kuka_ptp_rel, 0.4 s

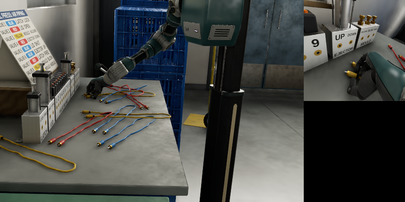R joints -20 57 -17 106 -9 -66 134, 402 -445 3, 45 -2 -89, 18 -98 12, 12, tips 17 27 106, 18 65 107, 6 44 74, -10 40 67, -22 39 59. Torso joints 762. Base. Camera 758 1225 492, -37 -89 -28, -93 37 5

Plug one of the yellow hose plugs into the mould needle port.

PTP_REL {A1 -0.30, A2 0.34, A3 0.31, A4 0.52, A5 0.30, A6 -0.26, A7 -0.03}
GRIP(5.5)
SET_thumb({thumb_x 0.0, thumb_y 5.3, thumb_z 0.0})
SET_index({index_x 0.5, index_y -4.1, index_z -0.9})
